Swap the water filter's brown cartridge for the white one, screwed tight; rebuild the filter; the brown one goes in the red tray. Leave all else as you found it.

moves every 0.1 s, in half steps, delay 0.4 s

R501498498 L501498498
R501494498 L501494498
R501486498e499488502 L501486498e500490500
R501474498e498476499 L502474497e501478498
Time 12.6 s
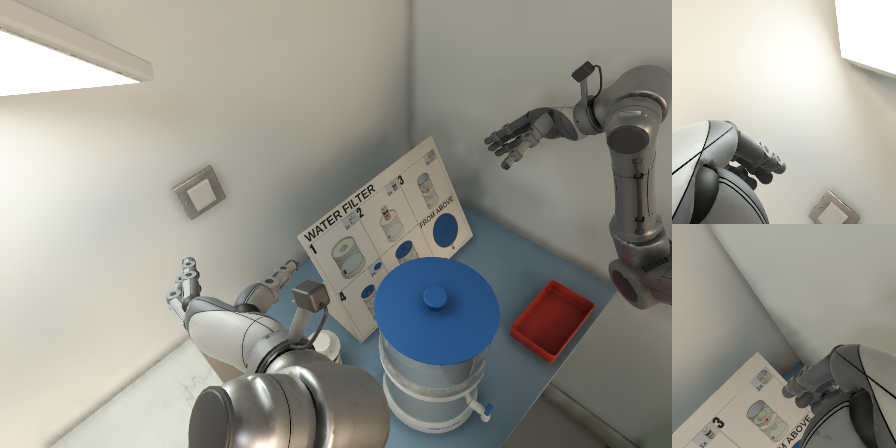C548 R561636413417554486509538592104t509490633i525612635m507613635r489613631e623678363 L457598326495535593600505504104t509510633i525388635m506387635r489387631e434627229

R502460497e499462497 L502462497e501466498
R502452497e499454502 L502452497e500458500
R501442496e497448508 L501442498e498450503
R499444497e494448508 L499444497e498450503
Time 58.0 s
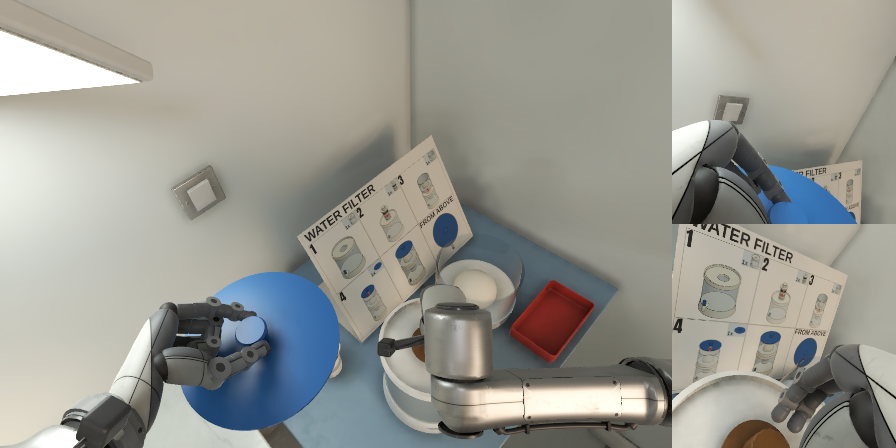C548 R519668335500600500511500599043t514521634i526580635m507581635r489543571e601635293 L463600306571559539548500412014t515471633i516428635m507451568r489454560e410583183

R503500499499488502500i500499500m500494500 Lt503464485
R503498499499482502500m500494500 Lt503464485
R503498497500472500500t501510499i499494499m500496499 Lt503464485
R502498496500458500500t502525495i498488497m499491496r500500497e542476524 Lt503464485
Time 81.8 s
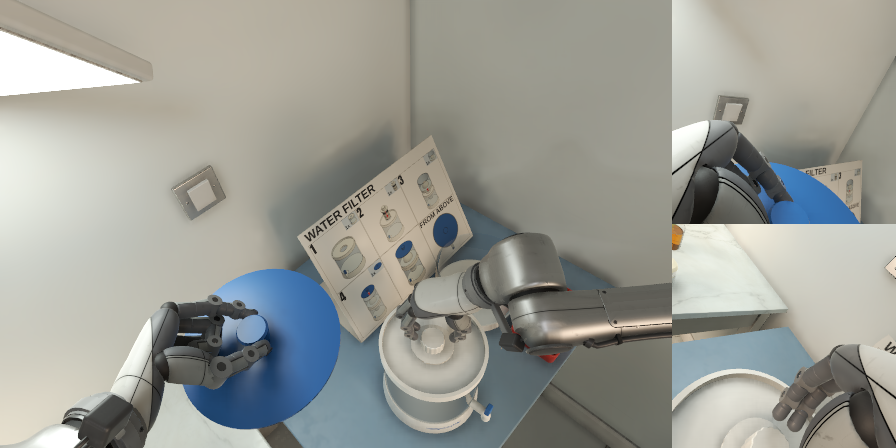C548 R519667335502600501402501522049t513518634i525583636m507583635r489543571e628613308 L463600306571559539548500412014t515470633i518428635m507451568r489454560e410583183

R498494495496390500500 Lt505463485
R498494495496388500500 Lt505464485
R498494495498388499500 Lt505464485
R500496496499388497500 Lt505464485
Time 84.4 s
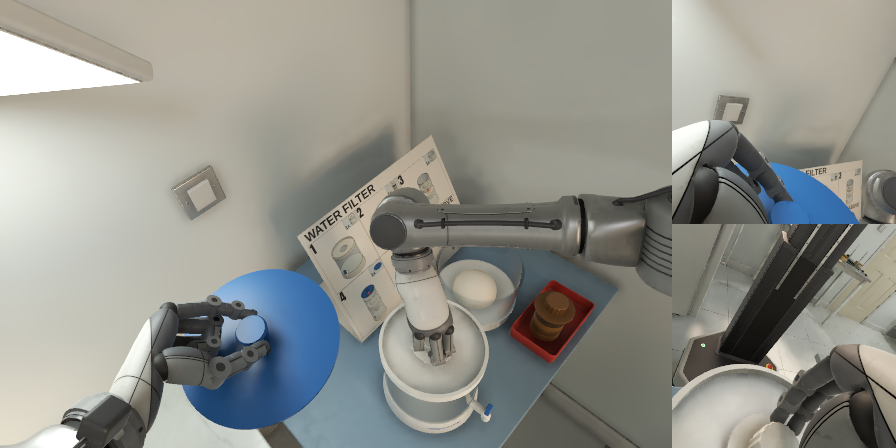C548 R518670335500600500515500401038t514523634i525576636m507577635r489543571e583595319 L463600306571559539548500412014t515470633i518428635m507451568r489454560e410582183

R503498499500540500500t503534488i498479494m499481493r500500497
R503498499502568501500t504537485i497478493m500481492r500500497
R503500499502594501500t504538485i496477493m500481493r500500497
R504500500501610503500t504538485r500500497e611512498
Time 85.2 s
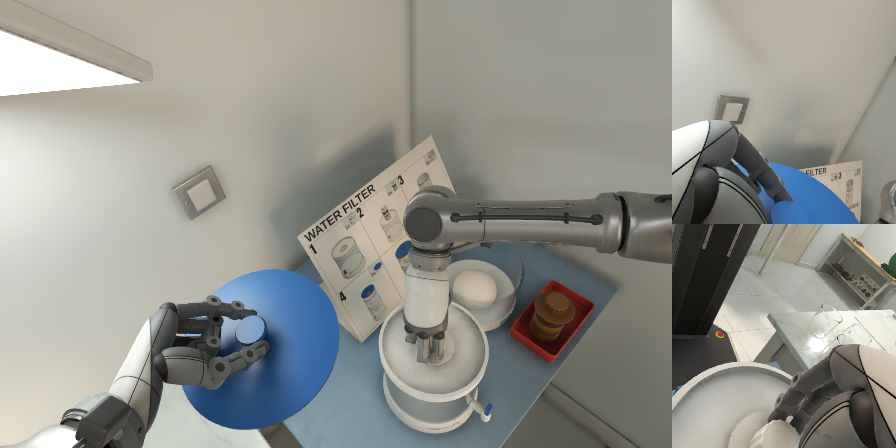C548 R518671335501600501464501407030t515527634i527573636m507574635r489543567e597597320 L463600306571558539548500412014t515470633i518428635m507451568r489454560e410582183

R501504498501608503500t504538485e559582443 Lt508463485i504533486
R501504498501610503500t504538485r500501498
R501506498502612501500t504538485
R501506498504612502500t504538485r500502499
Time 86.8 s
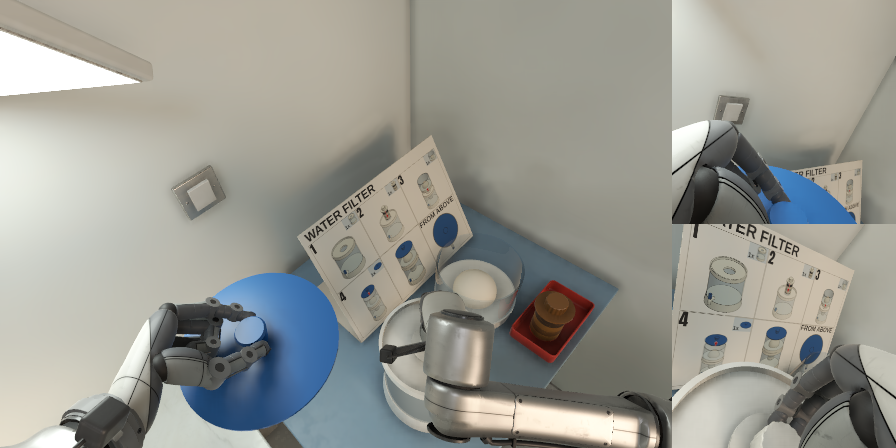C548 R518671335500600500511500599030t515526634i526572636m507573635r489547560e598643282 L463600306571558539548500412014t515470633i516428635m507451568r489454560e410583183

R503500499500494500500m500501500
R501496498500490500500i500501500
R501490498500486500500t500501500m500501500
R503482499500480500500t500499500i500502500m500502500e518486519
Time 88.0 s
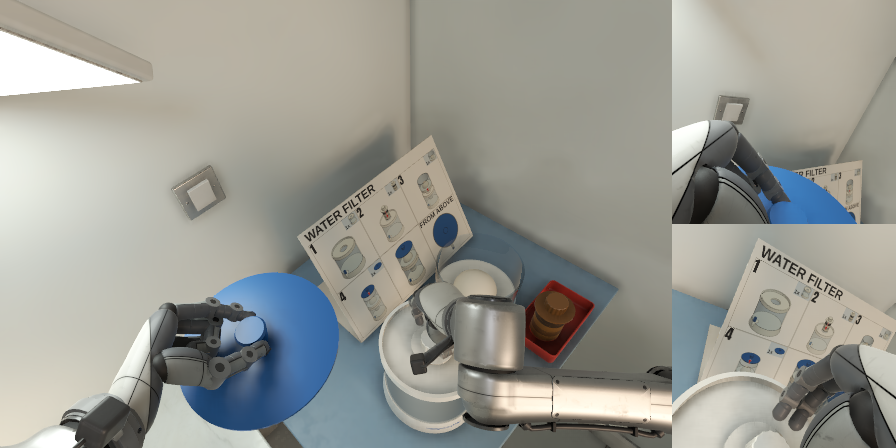C548 R518667335501600501466500594051t513517634i526583635m506585635r489546566e608638289 L463600306571558539548500412014t515470633i516428635m507451568r489454560e410583183

R502496501497390503500
R504496502497390503500e481398570 Lt506464485
R504494502497390503500
R500494500497390501500
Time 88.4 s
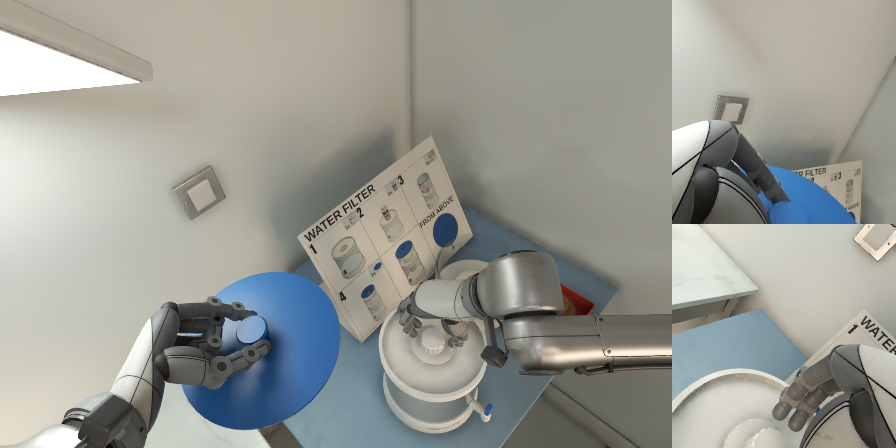C548 R518667335502600501410501543049t513519634i526583635m506584635r489543571e625623301 L463600306571559539548500412014t515470633i516428635m507451568r489454560e410583183

R498492499497390501500
R497494497496388500500
R498494495496388498500 Lt506464485
R498496495498388499500 Lt506464485
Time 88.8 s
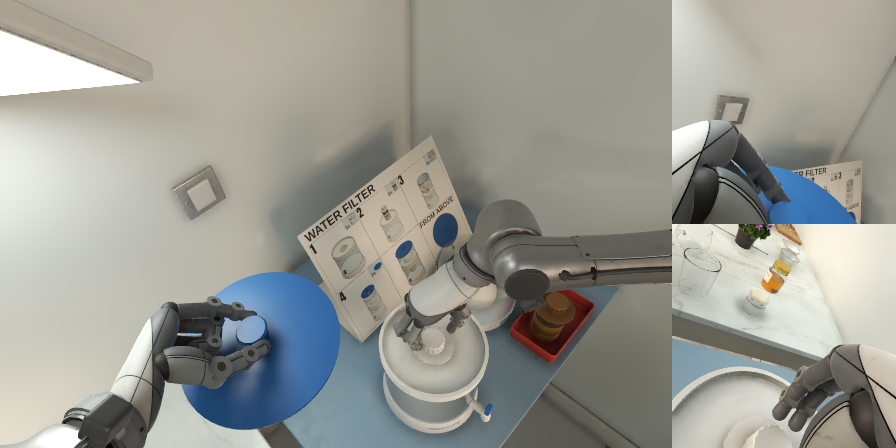C548 R519667335501600501406501467048t513519634i526583635m506584635r489543571e624603315 L463600306571559539548500412014t515470633i516428635m507451568r489454560e410583183

R500496496499388497500 Lt506464485
R502496496499392497500 Lt506464485
R501494498500428496500 Lt506464485
R501496498500470496500 Lt506464485
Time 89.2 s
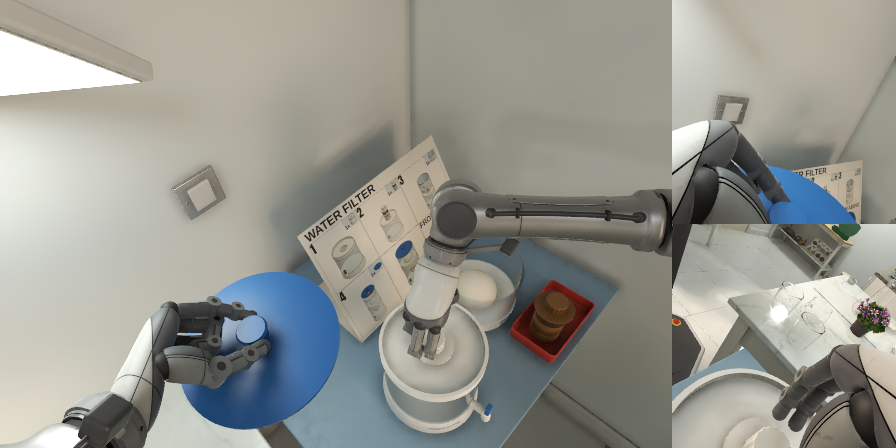C548 R519667335499600501457500410048t513519634i526583635m506584635r489543571e605598320 L463600306571559539548500412014t515470633i516428635m507451568r489454560e410582183

Lt505464485i506534486
Lt505464485
Lt505464485
Lt505464485
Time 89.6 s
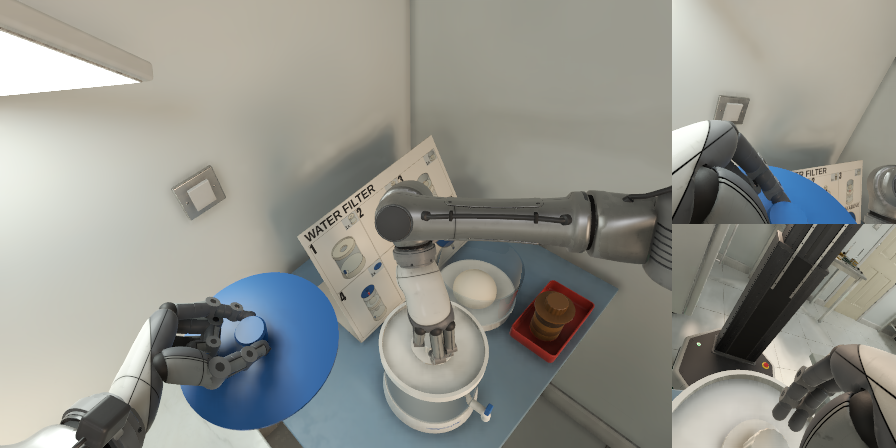C548 R518667336499600500516500401048t513519634i526583635m506584635r489543571e586595320 L462600306571558539548500412014t515470633i516428635m507451568r489454560e410582183

R502502496t500502500i500497500m500498500 Lt506464485i504534485
R503512497t501504500i500496500m500496500 Lt506464485
R503520497i500496500 Lt506464485
R503522497500502500500t500503500i500496500m500496500 Lt506464485
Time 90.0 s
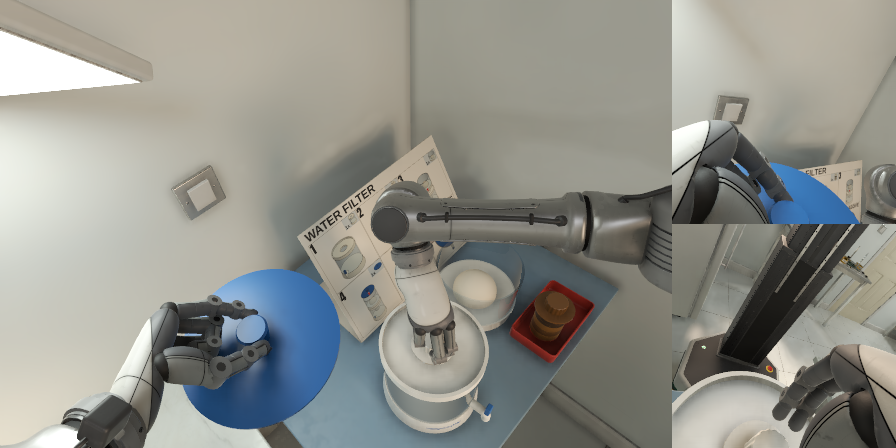C548 R518667335500600500517500401048t513519634i526583635m506584635r489543571e584595320 L463600306571559539548500412014t515470633i519428635m507451568r489454560e409582183

R501514498502504501500t500503500i500496500m500496500 Lt505464485
R503506499502506501500i500496500m500496500 Lt505464485
R503498499500508500500t500503500i500496500m500496500 Lt505464485
R503498497500512500500t500503500i500501500m500496500 Lt505464485
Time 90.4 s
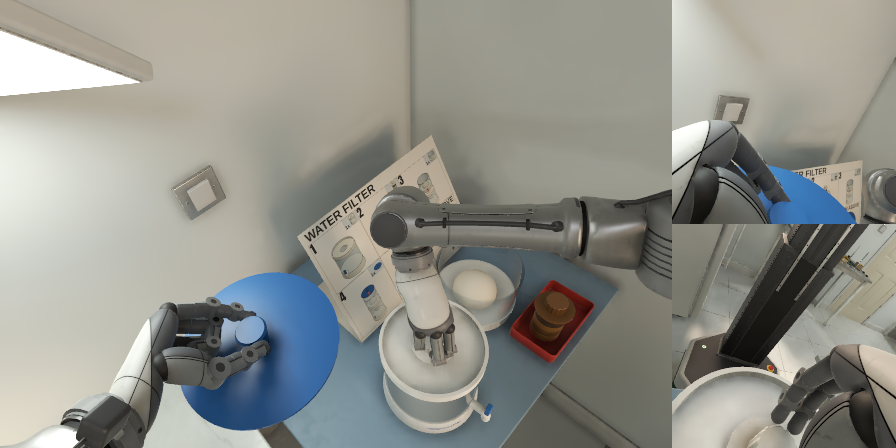C548 R519670335500600500516500401041t514522634i526579635m506580635r489543571e583596319 L463600306571559539548500412014t515470633i516428635m507451568r489454560e409582183

R503498499500522500500t500505500i499498500m500498500 Lt505464485
R503498499499532502500t502520495i499491498m500492497r500500498e521500503 Lt505464485
R503500497499550502500t502527492i498486497m500488496r500500497 Lt505464485
R503500497502580501500t503530490i498485496m500486495r500500497 Lt505464485
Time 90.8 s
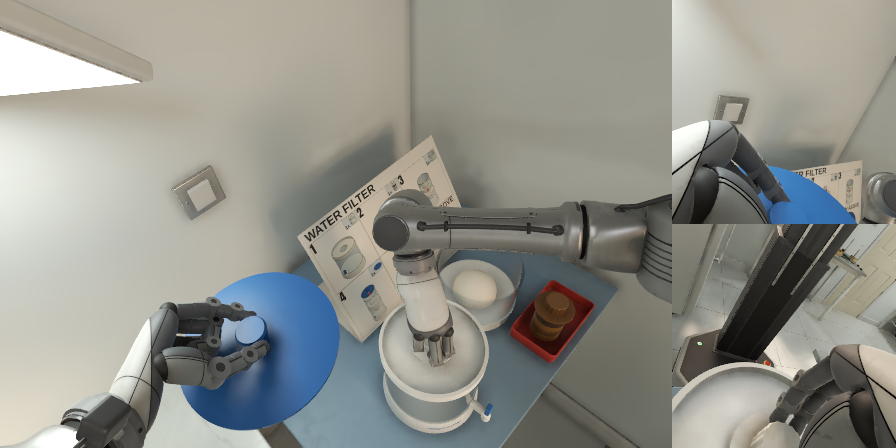C548 R518671335501600500512500401035t514524634i526575635m506576635r489543571e584598319 L463600306571559539548500412014t515470633i516428635m507451568r489454560e409582183

R503500497502602501500t503532488i498484495m499485494r500500497 Lt505464485
R505500498501612503500t503536486i498482494m499483493r500500497e612518492 Lt505464485
R505502498499612502500t503535486r500500497 Lt505464485
R504502500501612503500t503535487r500501497 Lt505464485
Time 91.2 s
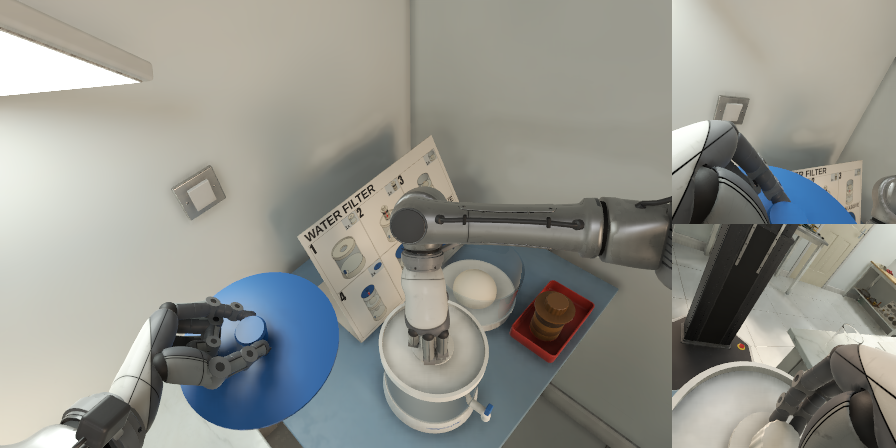C548 R518671335501600500483500401032t515527634i526575635m507575635r489543568e590598319 L463600306571558539548500412014t515470633i516428635m507451568r489454560e410582183

R503504497501612503500t503535487r500501497 Lt505464485
R503504497501612503500t503534487r500501497 Lt505464485
R502504496501612503500t503535487r500501498e548578443 Lt505464485
R502504496501612503500t503535487r500501498 Lt505464485
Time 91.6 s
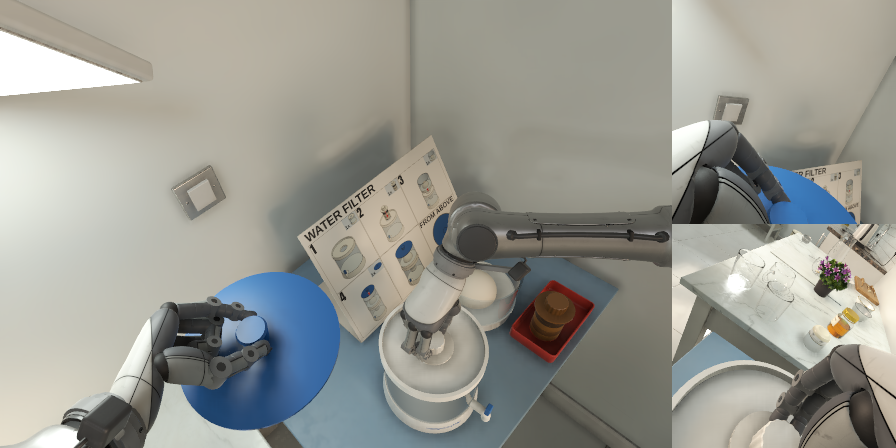C548 R519672335502600500419501442031t515527633i526575635m507575635r489544565e611601318 L463600306571559539548500412014t515470633i516428635m507451568r489454560e410582183

R502504496503614503500t503535487r500501499 Lt504464485
R501504498504614502500t503535487r500501499 Lt504464485
R501504498503612499500t503535487 Lt504464485
R501504498503612499500t503535487 Lt504464485
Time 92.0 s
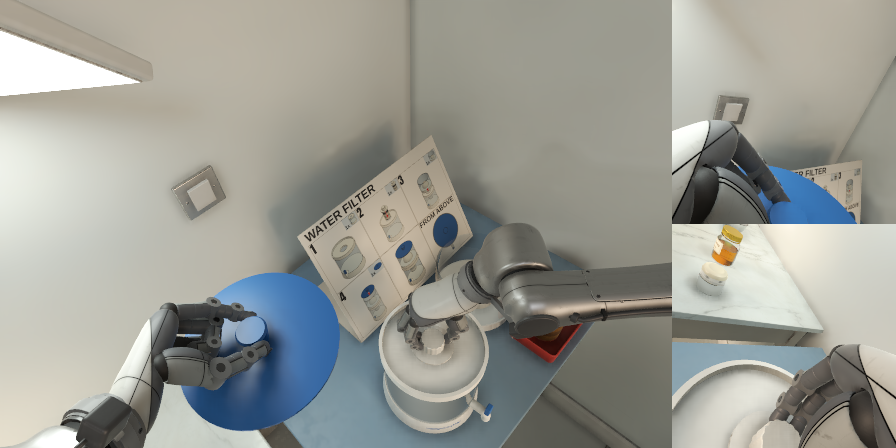C548 R519672335501600499401501516031t515527634i526575635m507574634r489545561e626609310 L463600306571559539548500412014t515470633i516428635m507451568r489454560e410583183

R500504500503614499500t503535487 Lt504464485
R500504500503614499500t503535486m499484494e380552445 Lt504464485
R501502498501594498500t503535486 Lt504464485
R503502499502552496500t503536486i498483495 Lt504464485
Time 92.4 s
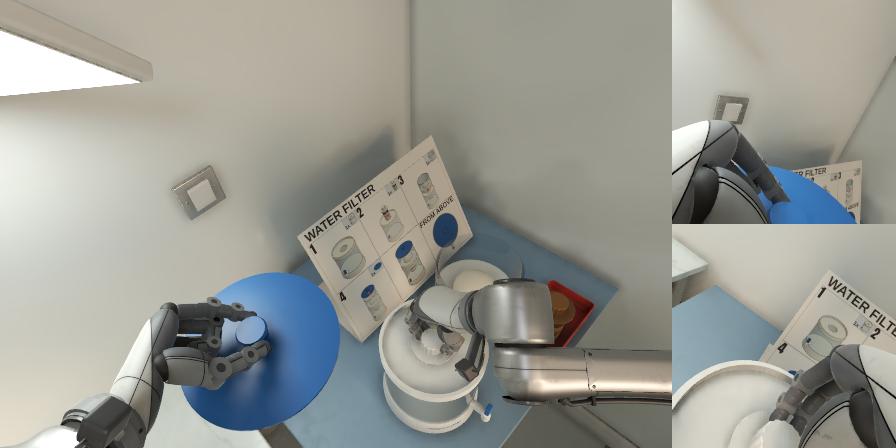C548 R519672335500600499442501581031t515527634i526574635m507574634r489546560e621631294 L463600306571559539548500412014t515470633i516428635m507451568r489454560e410583183

Rt503535487 Lt504464485
Rt503535487 Lt504464485
Rt503535487 Lt504464485
Rt501520494i498490498m500491497 Lt504464485
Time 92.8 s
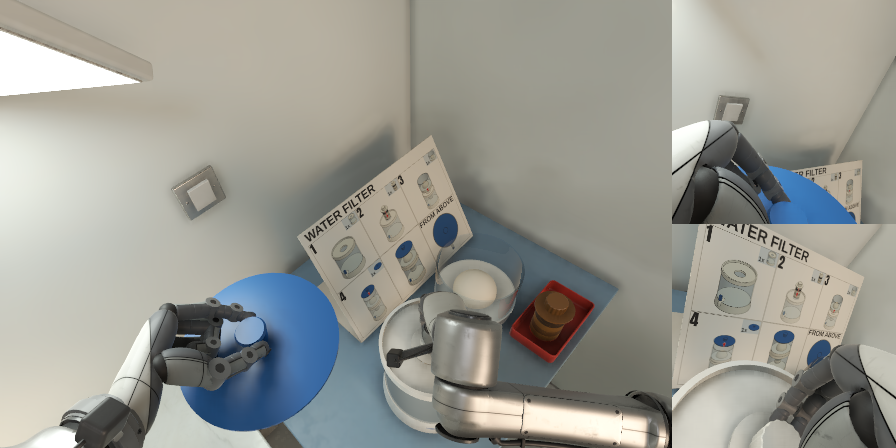C548 R518672335499600499508501600031t515527633i526574635m506574634r489546560e601642283 L463600306571558539548500412014t515470633i516428635m507451568r489454560e410583183

R502500501500498500500t500502500i500499500m500499500 Lt504464485
R502500501500494500500t500499500i500501500m500501500 Lt504464485
R503498499500492500500 Lt504464485
R503494499500488500500t500501500i500501500m500501500 Lt503464485
R503486499500484500500t500500499i500501500m500501500 Lt503464485
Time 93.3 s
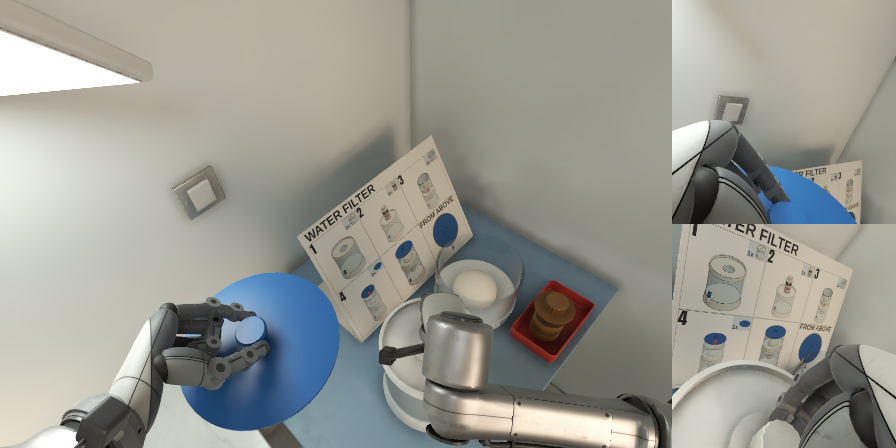C548 R518672335500600500511500599031t515527633i526574635m506574634r489546560e598643282 L463600306571558539548500412014t515470633i516428635m507451568r489454560e410583183

R503478499500476500500t500497500i500504500m500504500 Lt503464485
R503474499500468500500t499493500i500507500m500507500r500498505 Lt503464485
R503476499500450500500r500497507 Lt503464485
R503486499500420500500t499497500m501503500r500497507e579460545 Lt503464485
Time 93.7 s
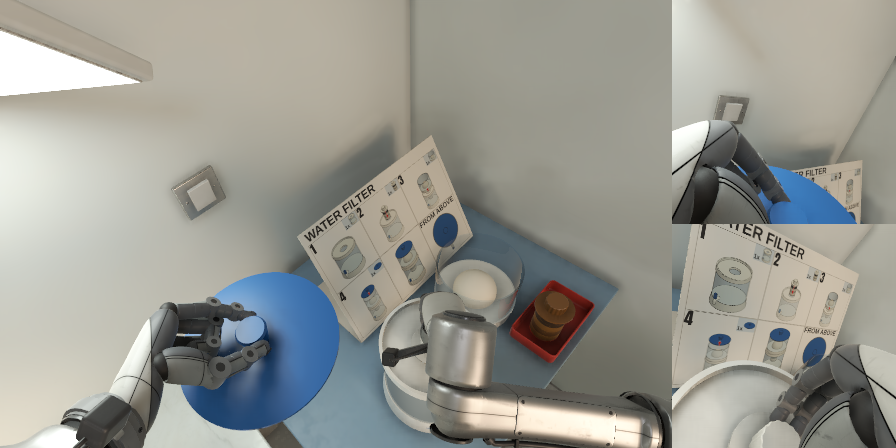C548 R518672335500600500505500600036t514524634i526576635m506576635r489546560e599643283 L463600306571558539548500412014t515470633i516428635m507451568r489454560e410583183

R503496499499398502500r500499506e598442556 Lt503464485
R504498500499390502500 Lt503464485
R504496500498390504500 Lt503464485
R503496499497388503500r500501501 Lt503464485
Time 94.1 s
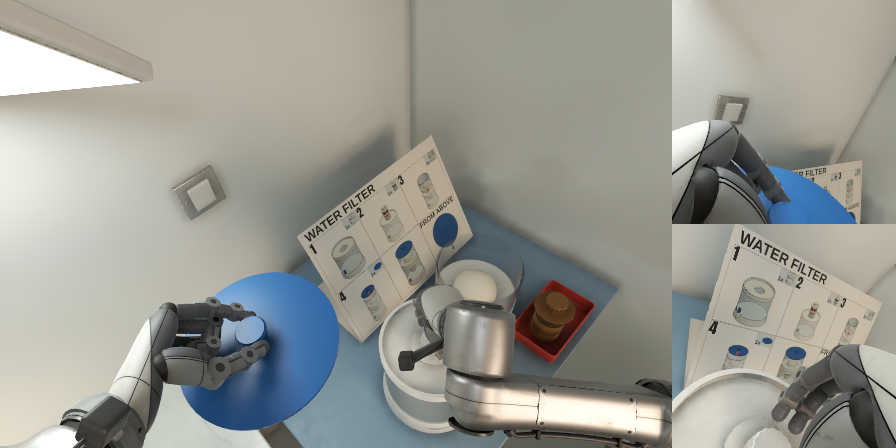C548 R518667335501600500482500598047t513518634i526582635m506582635r489544565e606640286 L463600306571558539548500412014t515470633i516428635m507451568r489454560e410583183

R503498499497388503500 Lt503464485
R502496501497390503500r500500501 Lt503464485
R504496502497392501500e467406566 Lt503464485
R504494502497390501500 Lt503464485
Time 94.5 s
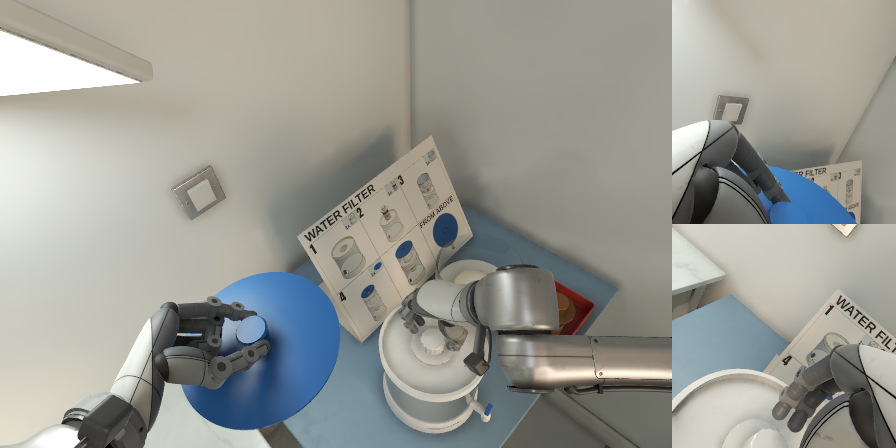C548 R518667335502600501420501560049t513518634i526583635m507583635r489543570e624626298 L463600306571559539548500412014t515470633i516428635m507451568r489454560e410582183

R501496498496390500500 Lt503464485
R497494497496388500500 Lt503464485
R497494497496388500500 Lt502464485
R499494497498388499500 Lt502464485
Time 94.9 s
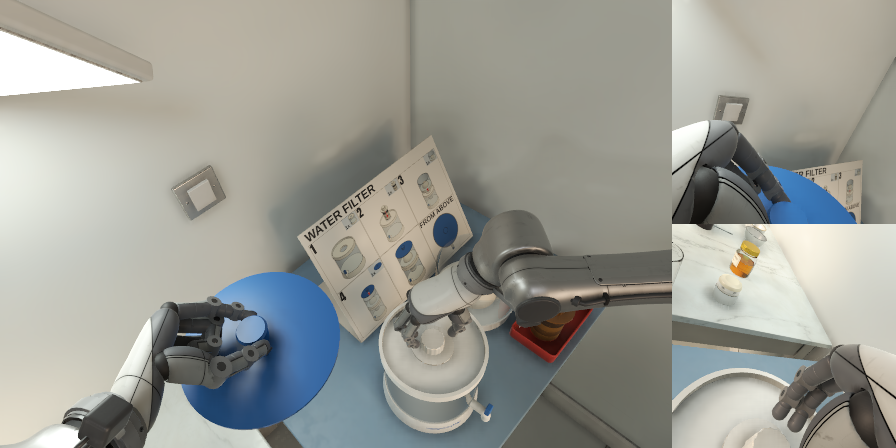C548 R519667335501600502401502486049t513518634i526583635m507583635r489543571e625605313 L463600306571559539548500412014t515470633i516428635m507451568r489454560e410582183

R500496496499388497500 Lt502464485
R500496496499388497500 Lt502464485
R500496496499408497500 Lt502464485
R502496496500450496500 Lt502464485i506535485
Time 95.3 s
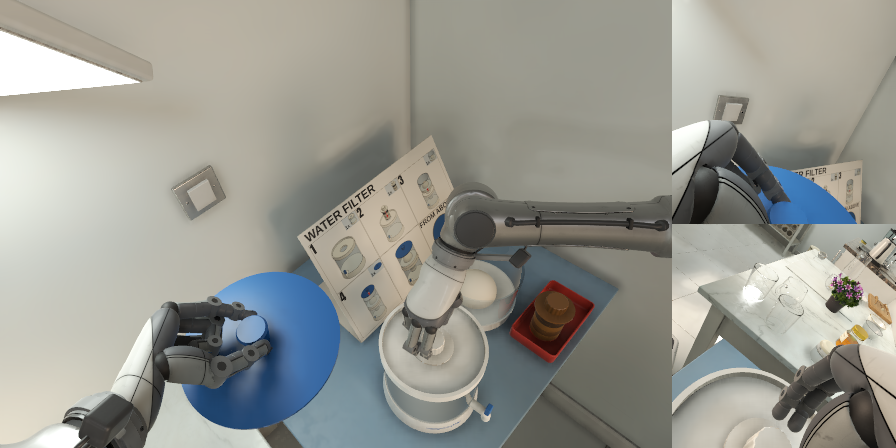C548 R519667336500600501440501420049t513518634i526583635m507583635r489543572e608599319 L463600306571559539548500412014t515470633i516428635m507451568r489454560e410582183

R503498497500484496500 Lt502464485
R503498499501498498500 Lt502464485
Lt502464485
R503504497t500503500i500497500m500498500 Lt502464485
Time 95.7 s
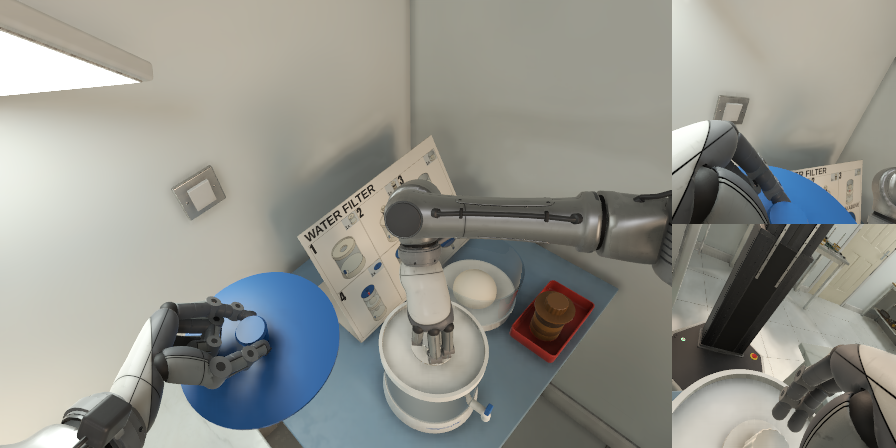C548 R518667335498600500510500400049t513518634i526583635m507583635r489543572e587596320 L463600306571559539548500412014t515470633i516428635m507451568r489454560e410582183

R502514495t501505500i500496500m500496500 Lt502464485
R502520495500502500500i500496500 Lt503464485
R502520496t501504500i500496500m500496500 Lt503464485
R502514496500504500500i500496500m500496500 Lt503464485
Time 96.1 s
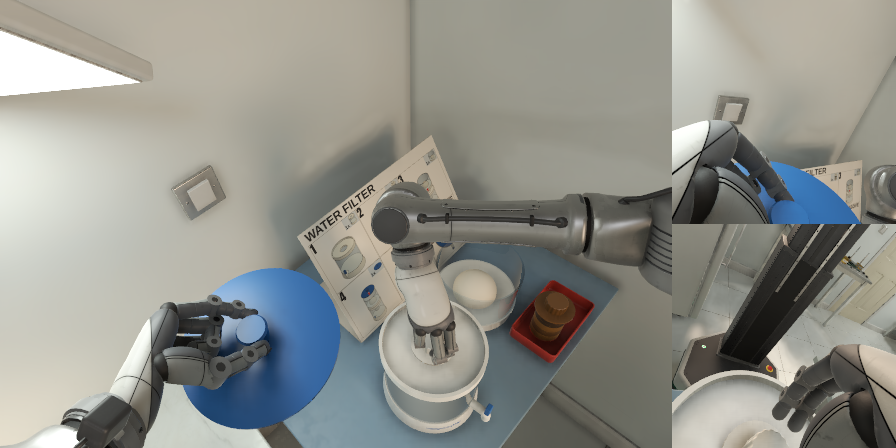C548 R518667335500600500517500401049t513518634i526583635m507583635r489543572e584596320 L463600306571559539548500412014t515470633i519428635m507451568r489454560e410582183

R502506496500504500500t500503500i500496500m500496500 Lt503464485
R503500497500508500500t500498500i500496500m500496500 Lt503464485
R503498497500514500500i500496500m500496500 Lt503464485
R503500497500522500500i499496500m500499500 Lt503464485
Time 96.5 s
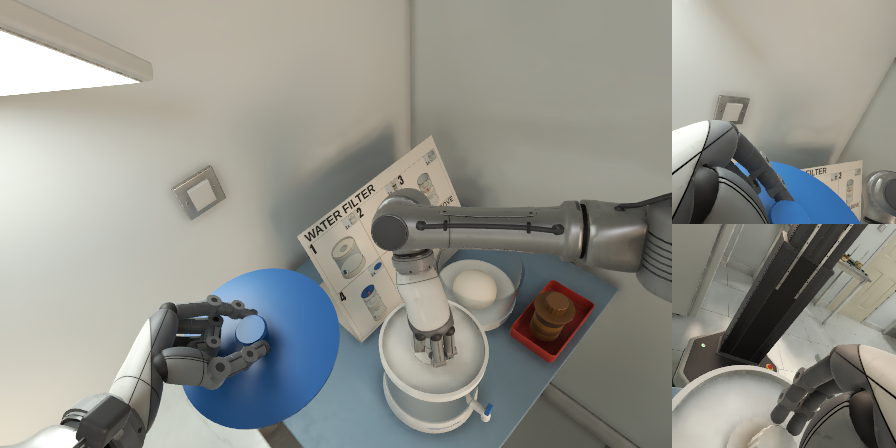C548 R518671335500600500516500401039t514523634i526579635m507578635r489543572e583597319 L463600306571559539548500412014t515470633i519428635m507451568r489454560e410582183

R503498499502532501500i499501500m500501500e520500505 Lt503464485
R502498501502550501500t501514498i499495499m500495498r500500499 Lt504464485
R502500501502578501500t502527494i499488497m499488496r500500497 Lt504464485
R503500499499600502500t504538487i498481494m499482493 Lt504464485
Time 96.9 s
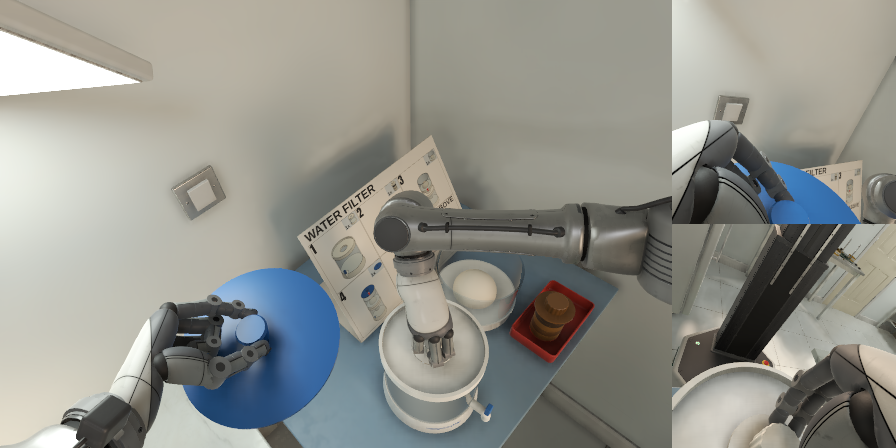C548 R518672335500600500510500401036t514522634i526574635m507574635r489543572e584598318 L463600306571558539548500412014t515470633i519428635m507451568r489454560e410582183

R505500498499610502500t504537487r500500497e610520491 Lt504464485
R505502498501612503500t504538486i497480494m499482493r500500497 Lt504464485
R505502498501610503500t504538486r500500497 Lt504464485
R505504498501610503500t504537486r500500497 Lt504464485
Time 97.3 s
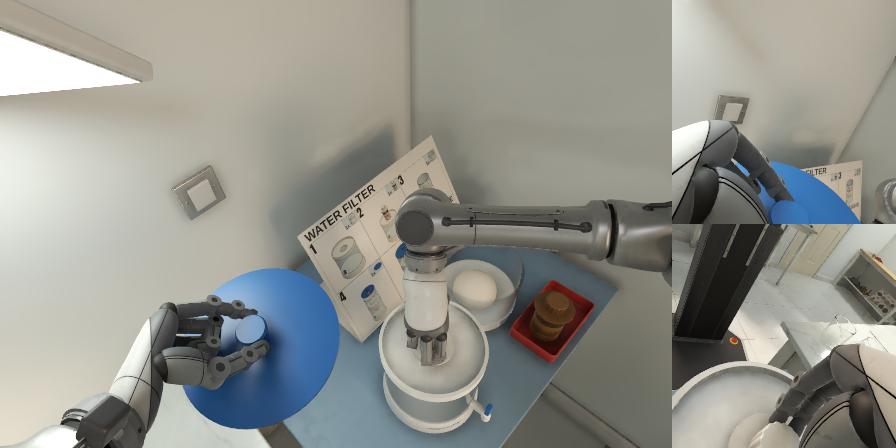C548 R518672335501600501474501403032t514524634i526573635m507573635r489543570e594600319 L463600306571558539548500412014t515470633i519428635m507451568r489454560e410582183

R506504496501610503500t504537486i497479493m500481493r500501497 Lt505464485
R504504495501608503500t503537486r500501497 Lt505464485
R502506495501610503500t503537486r500501497e525602426 Lt505464485
R503504493501592503500t503537486m499481492 Lt505464485
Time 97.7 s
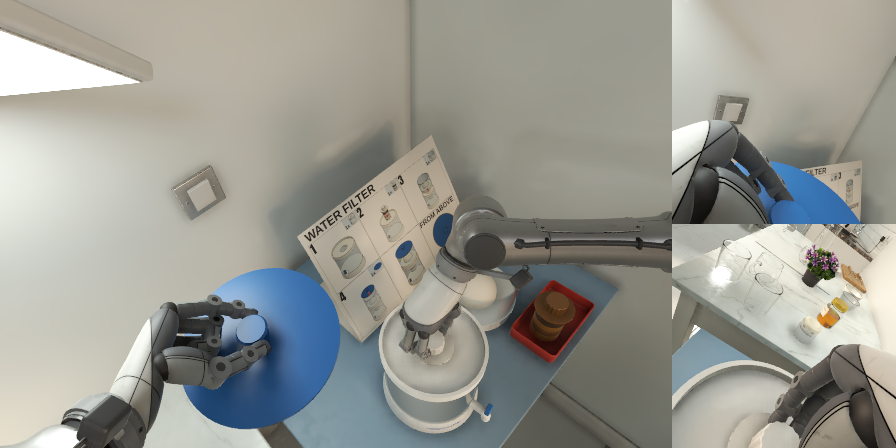C548 R518672335502600501414502449031t515526634i526573635m506572635r489543566e616603316 L463600306571558539548500412014t515470633i519428635m507451568r489454560e410582183

R505504494501552503500t503537486r500501498 Lt505464485
R502504495t503537486 Lt505464485
Rt503537486r500502499 Lt505464485
Rt503537486 Lt506464485i503534485
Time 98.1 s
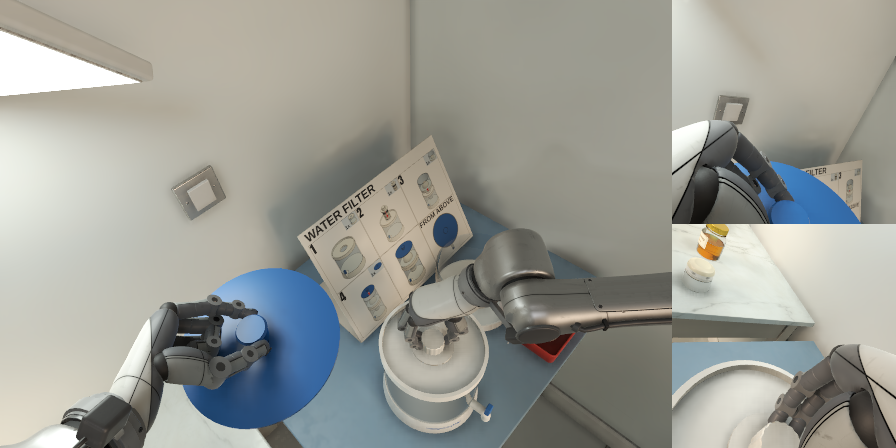C548 R518672335501600499403501523031t514526634i526573635m507572635r489544562e627615306 L463600306571559539548500412014t515470633i519428635m507451568r489454560e410583183

R502506495501502498500t503537486 Lt506464485
R502510495501506498500t503537486
R502514495501512498500t503537486
R504516495500524500500t503537486
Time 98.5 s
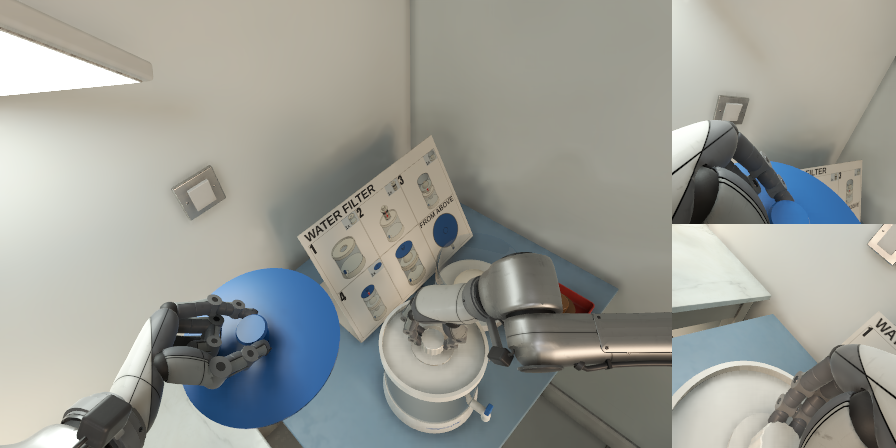C548 R518672335499600500410500544031t515526634i526573635m506573635r489546560e627622301 L463600306571559539548500412014t515470633i519428635m507451568r489454560e410583183

R504516495500534500500t503537486
R504516495498538499500t504537486i497480493
R502518495499538497500t504537486
R502518495499538497500t504537486
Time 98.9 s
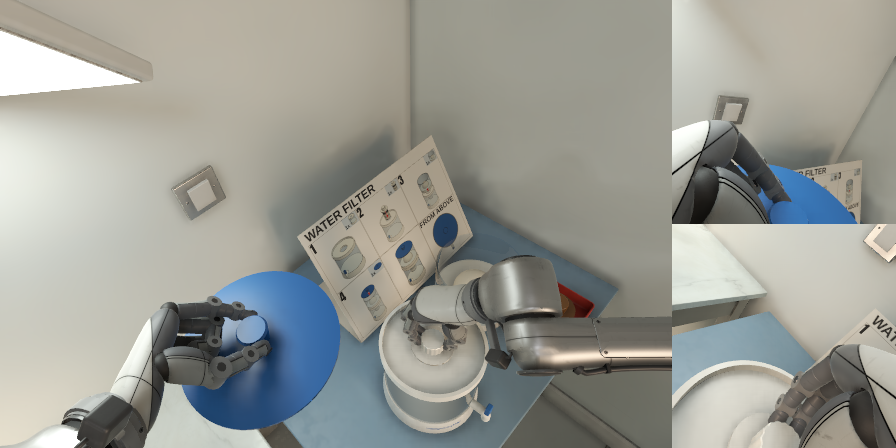C548 R518672335500600500412500548031t515526634i526573635m506572635r489547560e626624300 L463600306571559539548500412014t515470633i517428635m507451568r489454560e410582183

R505516494501534498500t504538486 Lt506464485
R505516494500524500500t504538486 Lt506464485
R502516495498516499500t504537486 Lt506464485
R502516495499514497500t504537486 Lt506464485
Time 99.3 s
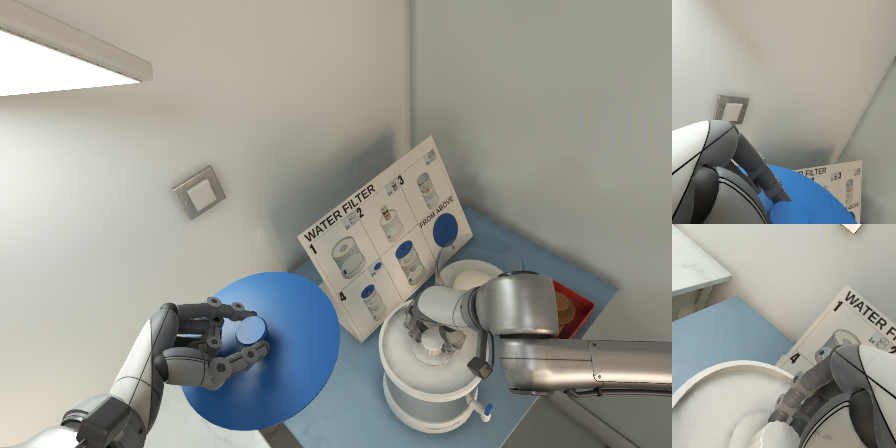C548 R518672335499600500427499568031t515526634i526573635m506572635r489547560e623630295 L463600306571559539548500412014t515470633i517428635m507451568r489454560e410583183

R502516495501514498500t504538486 Lt506464485
R502516495501514498500t504538486 Lt506464485
R504516495498514499500t504538486 Lt506464485
R504516495498514499500t504537486 Lt506464485
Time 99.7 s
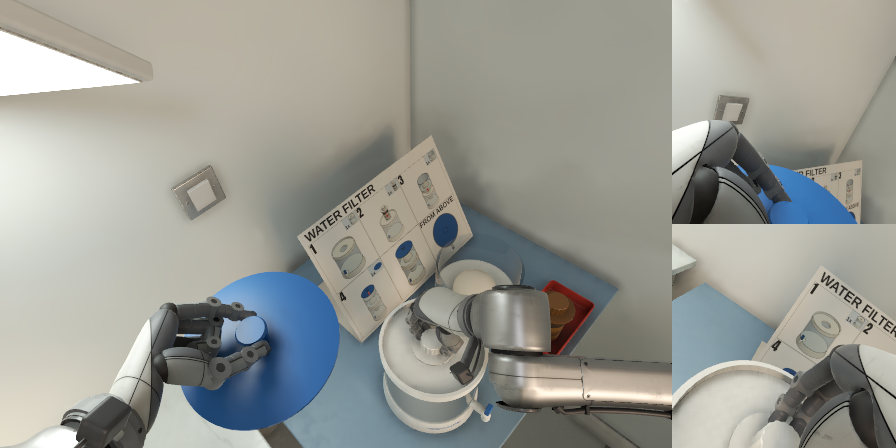C548 R518672335499600500439499580031t515526634i526573635m507573635r489547560e619634291 L463600306571559539548500412014t515470633i517428635m507451568r489454560e410583183

R504516495498514499500t504537486 Lt506464485
R502516495501516498500t504537486 Lt506464485
R502516495501516498500t504538486 Lt506464485
R503500499500496500500t504538486 Lt506464485
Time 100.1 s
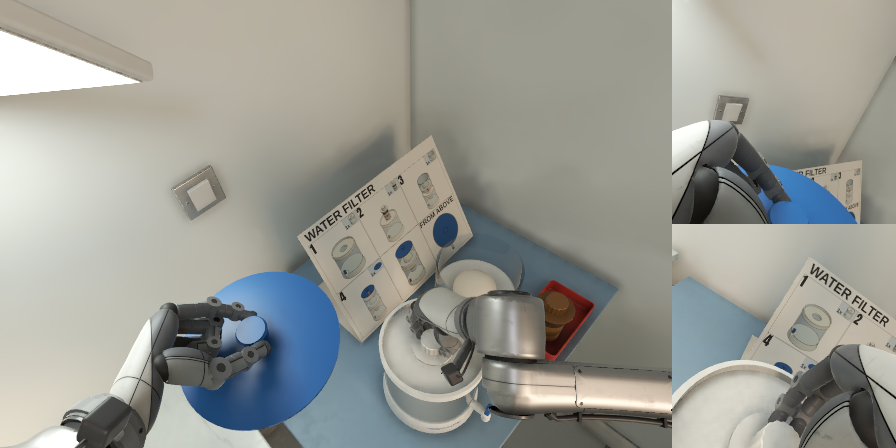C548 R518672335500600500446499584031t515526634i526573635m507573635r489547560e617636289 L463600306571559539548500412014t515470633i517428635m507451568r489454560e410583183

Rt504538486 Lt506464485
Rt504537486 Lt506464485
R503500499500502500500t504538486 Lt506464485
Rt504538486 Lt506464485
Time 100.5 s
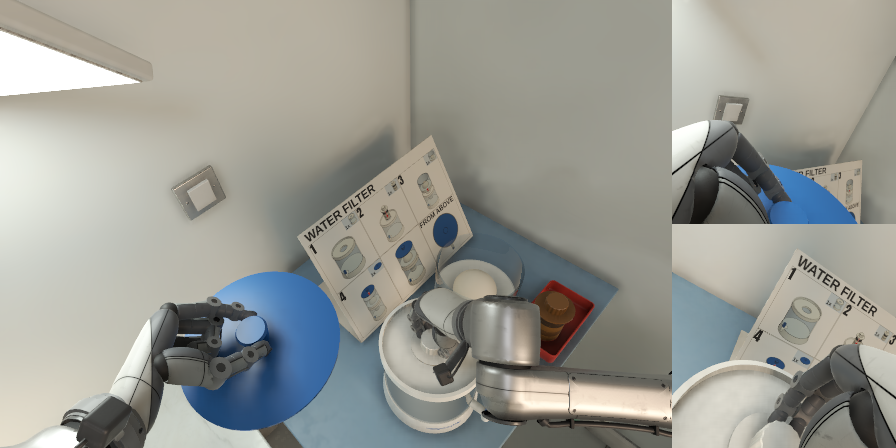C548 R518672335500600501454499589031t515526634i527572635m507573635r489547560e614638288 L463600306571559539548500412014t515470633i517428635m507451568r489454560e410583183

R501504498500504500500t504538486 Lt506464485
R501508498500506500500t504538486 Lt506464485
R503512499500514500500t504538486 Lt506464485
R503512499500528500500t504538486 Lt506464485
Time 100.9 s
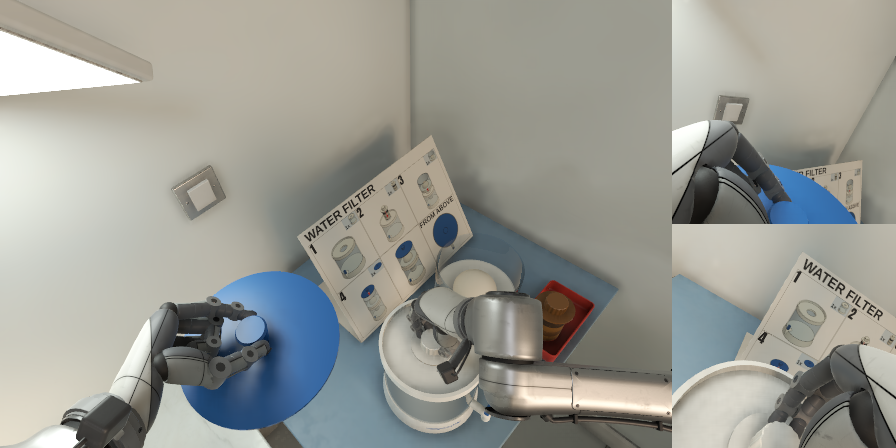C548 R518672335500600500450500587031t514525634i526572635m507572635r489547560e616637289 L463600306571559539548500412014t515470633i517428635m507451568r489454560e410583183

R501514498500538500500t504538486i497481494 Lt506464485
R501514498500542500500t504538486 Lt506464485
R499514497500536500500t504538486 Lt506464485
R501514498501522498500t504538485 Lt506464485
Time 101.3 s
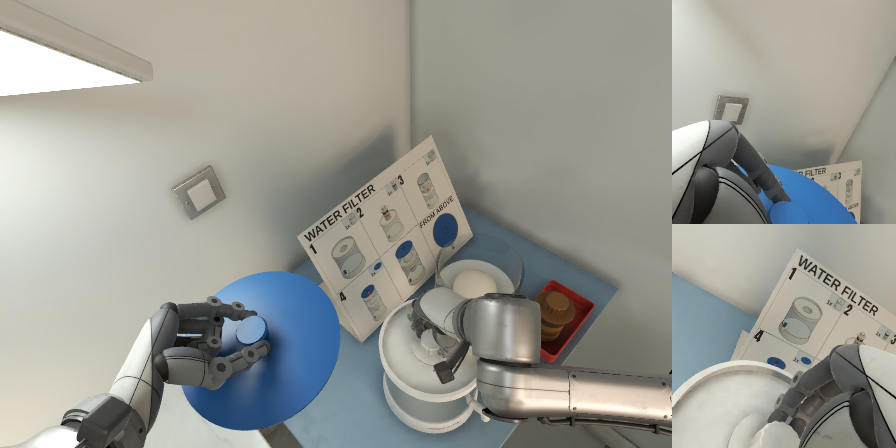C548 R519672335499600500455500589031t514525634i527572635m507572635r489547560e615638288 L463600306571559539548500412014t515470633i517428635m507451568r489454560e410583183

Rt504538486i495484495 Lt506464485
R503512499498506499500t504538486 Lt506464485
Rt504538486 Lt506464485
Rt504539486 Lt506464485
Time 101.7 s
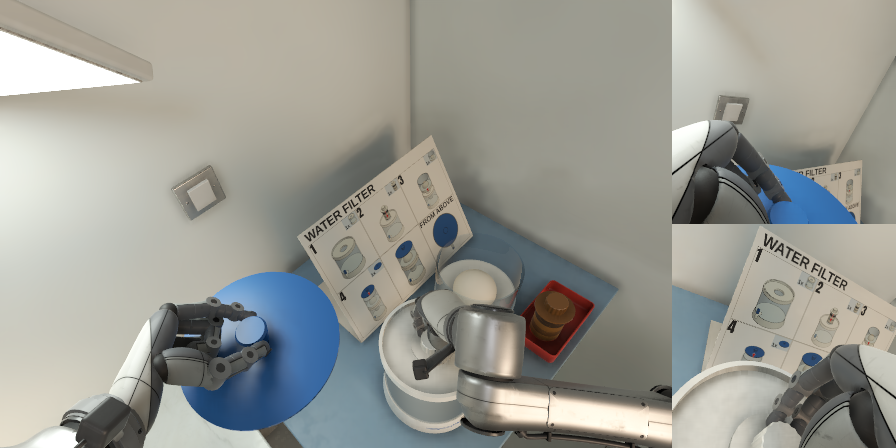C548 R518673335499600500477499597030t514525634i528570635m506572635r489547560e608642283 L463600306571558539548500412014t515470633i517428635m507451568r489454560e410583183

Rt502522494i498491497m500490496 Lt506464485
R503510499t500502500i500499500m500499500 Lt506464485
Rt500499500i500501500m500500501 Lt506464485
R503506497m500501500 Lt506464485
R503504497i500501500 Lt506464485
R503502497t500499500i500501500m500501500 Lt506464485
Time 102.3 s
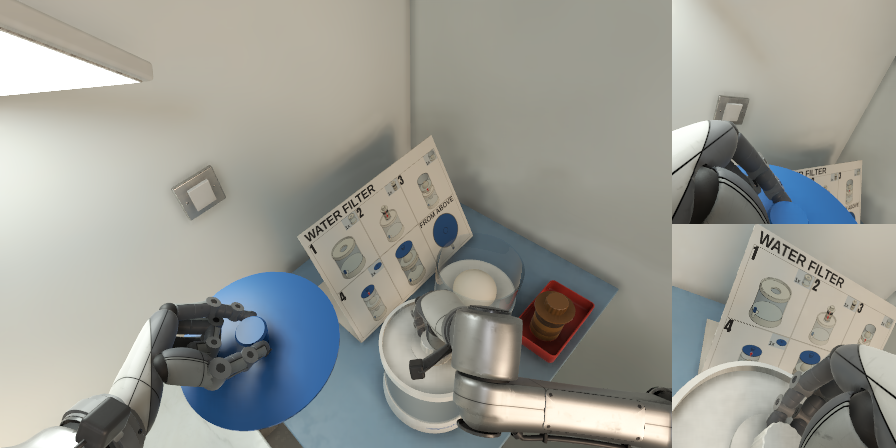C548 R518673335499600500478499598030t514525634i527570635m506572634r489547560e607642283 L463600306571558539548500412014t515470633i517428635m507451568r489454560e410583183

R503494497t499496500i500504500m500504500 Lt506464485
R503480497t499493500i499510500m500509500r500498505 Lt506464485
R503460499t499493500i498514500m500512500 Lt506464485
R503438499t499493500i498512500m500511500r500499506 Lt506464485
